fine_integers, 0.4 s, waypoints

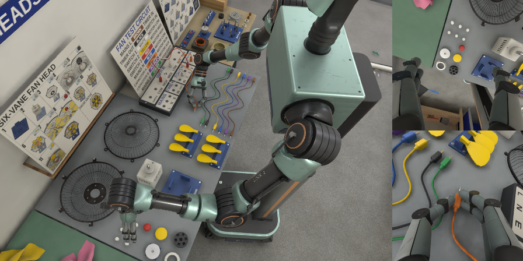R 346 -323 820, 8 75 -66, 93 17 31, 7, tips 0 -13 145, 12 10 147, -12 12 147. L 530 340 1080, 0 0 -100, 0 -100 0, 126, tips 0 75 145, 12 -74 147, -12 -74 147. Base. Camera 355 581 2070, -1 -51 -86, -100 -5 5
34625,-32323,82046,-14917,-20587,-9985,722,0,-1320,14544,1152,1020,14663,-1152,1204,14689,52968,34001,107962,31413,-5,-32,12610,0,7514,14544,1151,-7408,14653,-1152,-7408,14653,0,0,0

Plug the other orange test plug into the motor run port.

34615,-32329,82019,-14931,-20590,-9969,0,0,-40,14046,1152,-54,14272,-1151,107,14283,52967,33998,107967,31417,-3,-42,12610,0,7516,14543,1151,-7410,14652,-1152,-7410,14652,1,1,2
